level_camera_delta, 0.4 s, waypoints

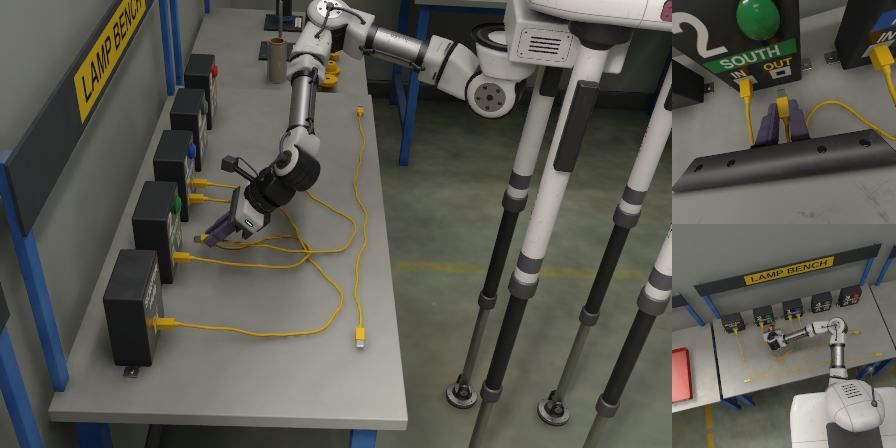R -187 848 1070, -71 71 -2, -2 1 100, 15. Base. Camera 899, 3 60 80, 100 -6 0

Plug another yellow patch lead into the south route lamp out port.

R487502501500500500486
